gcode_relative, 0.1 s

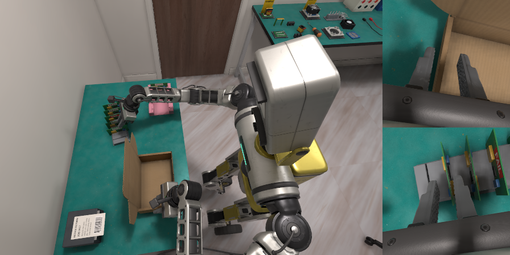R 591 -305 93, 56 14 -82, 24 -97 0, 21. L 412 95 120, 58 2 -82, 4 -100 0, 32. Base. Camera 323 219 894, -8 -51 -86, -99 10 4

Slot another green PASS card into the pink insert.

T1 G91 G1 X0.0 Y-0.4 Z-8.3
